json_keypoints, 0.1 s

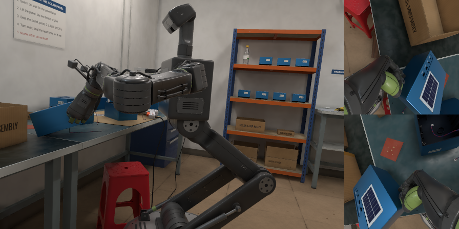R 458 -63 806, 28 80 -53, 40 -60 -70, 0, tips 21 44 80, 16 54 126, 6 43 75, -10 40 66, -22 39 60. L 459 81 813, 32 -80 -51, -39 -60 70, 0, tips 21 -44 80, 17 -51 125, 6 -44 74, -10 -40 66, -23 -39 60. Base. Camera 285 1100 965, -20 -97 -12, -98 19 7
{"right": {"points": [423.7, -159.5, 869.6, 453.6, -57.4, 813.3, 461.6, -69.4, 799.3], "thumb": [20.8, 43.9, 80.4], "index": [16.2, 53.7, 126.2], "middle": [6.0, 43.5, 74.5], "ring": [-9.9, 39.9, 66.4], "little": [-22.3, 38.8, 59.6]}, "left": {"points": [421.2, 176.9, 874.5, 455.2, 75.2, 819.7, 462.9, 87.3, 805.8], "thumb": [21.2, -44.2, 80.4], "index": [16.8, -50.9, 125.5], "middle": [5.8, -43.7, 74.3], "ring": [-10.3, -40.2, 65.8], "little": [-22.5, -38.7, 59.7]}, "base": [0.0, 0.0, 0.000]}

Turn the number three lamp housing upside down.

{"right": {"points": [423.6, -156.2, 910.4, 452.8, -53.4, 854.9, 460.9, -65.2, 840.9], "thumb": [21.0, 44.5, 80.7], "index": [17.2, 46.1, 124.2], "middle": [5.9, 43.2, 74.6], "ring": [-9.7, 39.4, 67.1], "little": [-22.2, 39.0, 59.7]}, "left": {"points": [422.3, 170.6, 914.8, 455.4, 68.3, 860.7, 463.3, 80.2, 846.7], "thumb": [21.8, -44.1, 80.8], "index": [17.7, -46.0, 123.8], "middle": [5.7, -43.5, 73.9], "ring": [-10.3, -40.0, 66.3]}, "base": [0.0, -0.1, 0.000]}
